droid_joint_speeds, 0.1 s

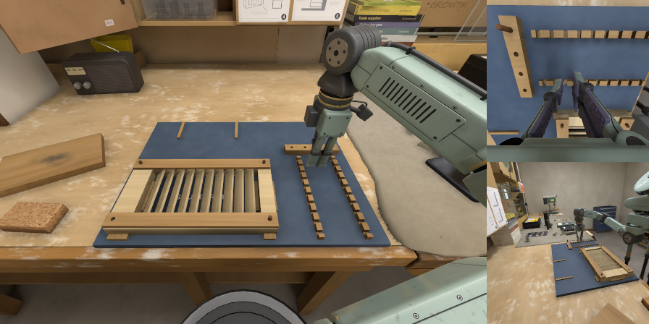R joints 81 106 -70 107 112 -104 -59, 620 -180 83, -1 0 -100, -100 -1 1, 16. Torso joints 601. Base. Head 0 44. Camera 238 0 434, 72 0 -69, 0 -100 0

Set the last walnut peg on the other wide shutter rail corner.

[-0.34, -0.05, -0.22, -0.81, -0.27, -0.06, -0.48, 0.87, 0.010, 0.000, 0.000, 0.00, 0.00, 0.00]
